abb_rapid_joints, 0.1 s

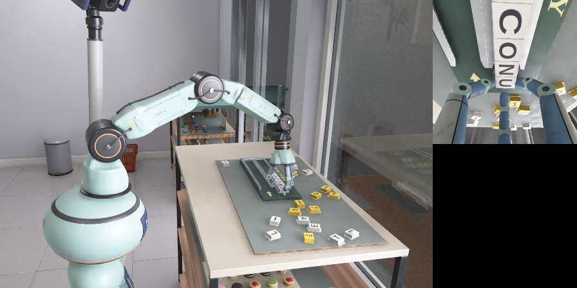R joints -11 56 62 -19 62 50, 637 59 45, 0 -28 -96, 88 -46 14, 30, tips 0 -26 147, 22 15 147, -15 8 145. Torso joints 320. Base. Camera 117 -1214 658, 18 93 -31, 98 -19 1
MoveAbsJ [-11.3,56.3,62.3,-18.9,61.7,49.7], vmax, fine, tool0;
g_MoveTo 29.9;
Set_thumb [0.0,-25.6,147.3];
Set_index [21.9,15.1,147.4];
Set_middle [-14.6,7.9,144.9];
Set_torso [320.1];
Set_base [0.0,0.0,0.0];

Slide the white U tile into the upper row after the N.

MoveAbsJ [-12.0,56.7,61.4,-18.7,62.2,50.3], vmax, fine, tool0;
g_MoveTo 32.7;
Set_thumb [0.0,-28.2,147.3];
Set_index [23.8,15.7,147.5];
Set_middle [-16.6,9.4,144.9];
